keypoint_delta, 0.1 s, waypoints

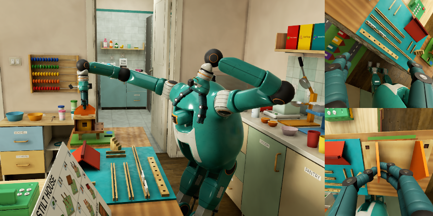R -434 361 1634, 4 99 -10, -21 10 97, 0, tips 0 -9 144, 12 7 146, -12 6 146. L 111 262 1157, -38 92 3, -65 -29 70, 126, tips 0 75 145, 12 -73 147, -12 -73 147. Base. Camera 578, 1 21 98, 100 -3 0

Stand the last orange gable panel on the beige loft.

R505502477493504529493499529t500520489i500485492m500481491 L499499500t500500500i500499500m500499500 B500500500
